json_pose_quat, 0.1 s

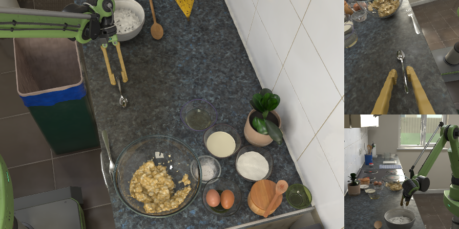R 596 281 44, 5 -64 -77, -100 -3 -4, 24. Camera 559 -555 1241, 13 47 -87, 97 -24 2
{"arm": {"position": [0.596, 0.281, 0.044], "rotation": [0.223, 0.670, -0.660, 0.255], "gripper": 0.024}}

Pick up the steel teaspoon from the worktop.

{"arm": {"position": [0.592, 0.265, 0.031], "rotation": [0.183, 0.658, -0.669, 0.292], "gripper": 0.021}}
